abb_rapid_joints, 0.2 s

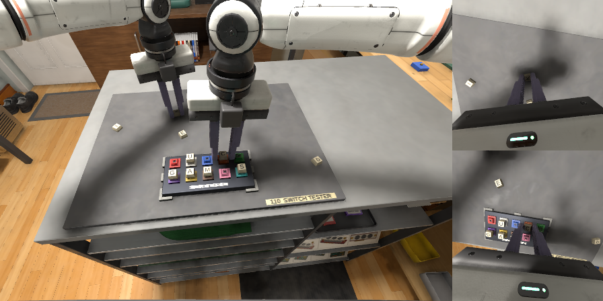R joints 100 15 -94 97 100 -84 75, 416 6 59, 0 7 -100, 11 -99 -7, 26. L joints 102 17 -112 61 109 -80 63, 588 141 27, 0 0 -100, 39 -92 0, 17. Torso joints 350. Base. Head 0 52. Camera 145 0 412, 62 0 -79, 0 -100 0
T_ROB_R: MoveAbsJ [100.2,15.5,-94.2,97.0,100.2,-83.5,74.6], vmax, fine, tool0;
T_ROB_R: g_MoveTo 26.2;
T_ROB_L: MoveAbsJ [102.0,17.3,-111.7,60.9,108.8,-80.2,62.7], vmax, fine, tool0;
T_ROB_L: g_MoveTo 17.2;
Set_torso [349.8];
Set_base [0.0,0.0,0.0];
Set_head [0.0,51.9];

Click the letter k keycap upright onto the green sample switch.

T_ROB_R: MoveAbsJ [101.4,16.1,-92.9,97.0,101.6,-85.1,73.9], vmax, fine, tool0;
T_ROB_R: g_MoveTo 25.7;
T_ROB_L: MoveAbsJ [104.0,17.5,-110.3,61.2,109.3,-82.8,61.8], vmax, fine, tool0;
T_ROB_L: g_MoveTo 0.3;
Set_base [0.0,0.1,0.0];
